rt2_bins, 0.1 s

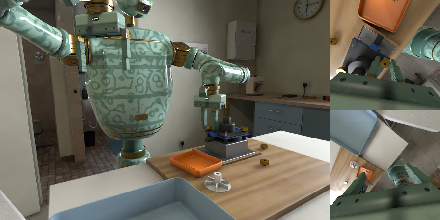R 413 -190 337, 0 0 -100, -64 -77 0, 110. L 355 197 119, 1 -1 -100, -93 -36 0, 30. Base. Camera 946 -285 309, -88 44 -17, 45 89 -2

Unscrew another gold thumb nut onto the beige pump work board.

0 128 128 128 128 128 128 0 128 128 128 129 128 87 185 128 128 128
